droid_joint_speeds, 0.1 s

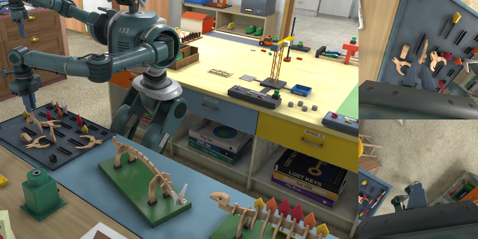R joints 137 82 -113 97 -80 113 44, 365 -480 279, -1 0 -100, -48 -88 0, 0. L joints 88 9 -84 65 -94 94 -10, 542 21 131, 0 0 -100, -91 -41 0, 15. Torso joints 314. Base. Camera 903 1273 745, -59 -64 -49, -75 66 3

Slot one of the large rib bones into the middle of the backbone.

[0.00, 0.00, 0.00, 0.00, 0.00, 0.00, 0.00, 0.99, -0.01, -0.13, -0.01, -0.05, -0.02, -0.05, -0.08, 0.87, 0.000, 0.000, 0.000, 0.00]
